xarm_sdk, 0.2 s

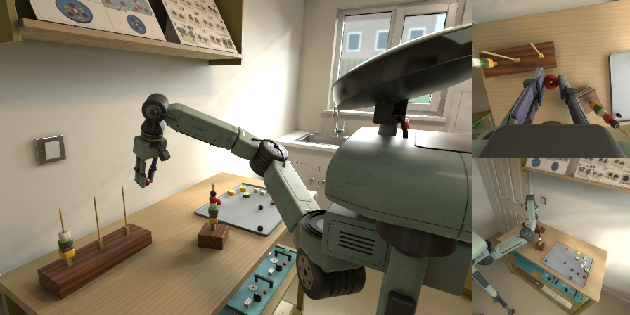R 824 -31 263, 33 -5 -94, -15 -99 0, 25. Base. Camera 128 550 574, 50 -82 -27, -85 -52 1
arm.set_servo_cartesian([823.8, -31.2, 263.4, -180.0, -19.5, -8.4])
arm.set_gripper_position(178)
base.move(0.0, 0.0, 0.0)

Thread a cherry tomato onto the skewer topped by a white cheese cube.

arm.set_servo_cartesian([841.6, 21.9, 268.4, -180.1, -20.0, -6.4])
arm.set_gripper_position(160)
base.move(-0.2, -0.1, 0.0)
